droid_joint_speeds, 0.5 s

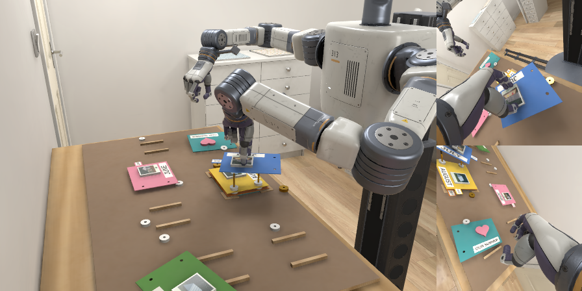R joints 77 92 -73 123 95 -56 -5, 440 -350 147, 0 0 -100, 83 56 0, 19, tips 17 23 106, 17 71 108, 6 44 74, -10 40 66, -22 39 60. L joints 72 36 -68 101 108 -82 -53, 453 57 117, 0 0 -100, 44 90 0, 41, tips 14 -19 124, 23 -74 125, 6 -77 125, -11 -43 56, -22 -42 51. Torso joints 671. Base. Camera 815 876 518, -31 -87 -39, -94 34 -2

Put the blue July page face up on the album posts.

[0.00, 0.00, 0.00, 0.00, 0.00, 0.00, 0.00, 0.80, 0.000, 0.000, 0.000, 0.000, 0.000, 0.000, 0.000, 0.000, 0.000, 0.000, 0.000, 0.000, 0.000, 0.000, 0.000, 0.16, -0.63, -0.12, -0.57, 0.18, -0.59, -0.90, 0.72, 0.000, 0.000, 0.000, 0.000, 0.000, 0.000, 0.000, 0.000, 0.000, 0.000, 0.000, 0.000, 0.000, 0.000, 0.000, -0.001, 0.000, 0.000, 0.000]
